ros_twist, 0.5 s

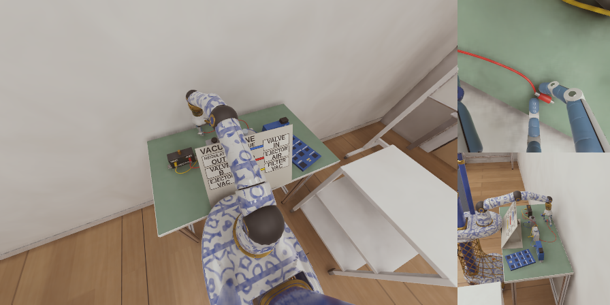R 700 18 16, 3 -7 -100, -4 100 -8, 88, tips 0 -118 122, 17 9 146, -17 10 146. Base. Head -22 54. Camera 8 124 718, 55 -22 -81, -37 -93 0

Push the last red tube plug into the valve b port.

twist: {linear: {x: 0.000, y: 0.000, z: 0.000}, angular: {x: 0.00, y: 0.00, z: 0.00}}
gripper: {position: 0.075}
thumb: {thumb_x: 0.000, thumb_y: 0.000, thumb_z: 0.000}
index: {index_x: -0.016, index_y: -0.008, index_z: 0.002}
middle: {middle_x: 0.022, middle_y: -0.012, middle_z: -0.001}
cmd_vel: {linear: {x: 0.000, y: 0.000}, angular: {z: 0.000}}
head: {pan: 0.00, tilt: 0.00}
